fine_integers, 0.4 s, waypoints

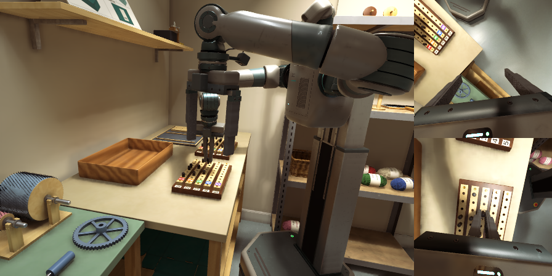R 517 18 859, -6 -14 -99, -92 38 0, 11. L 603 459 1065, 0 -1 -100, -50 87 0, 128. Base. Camera 708 1022 1229, -17 -95 -26, -99 16 5
51738,1775,85871,16733,-25051,1292,1102,60326,45945,106538,8149,-30312,73,12800,0,0,0

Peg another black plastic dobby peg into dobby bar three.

51767,2052,83991,16730,-25047,1295,710,60307,45954,106528,8149,-30311,58,12800,3,7,-3
